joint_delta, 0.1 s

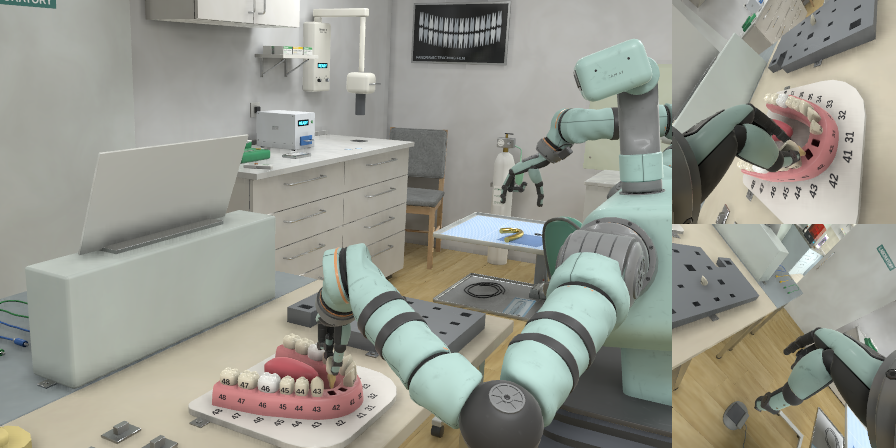R joints 76 135 -55 137 125 -59 39, 350 -368 246, -1 -1 -100, 99 11 -1, 48, tips 13 -2 104, 13 80 105, 5 37 62. L joints 9 67 14 120 110 -91 15, 418 353 93, 0 0 -100, -77 63 0, 5, tips 13 -27 104, 13 -51 105, 6 -37 54. Torso joints 219. Base. Camera -104 1231 556, 50 -84 -23, -86 -52 2

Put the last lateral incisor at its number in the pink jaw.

R500500499500499501500499t500500500i500500500m500500499 L495469492496481493478495t501486495i502512496m500500501 B500500500
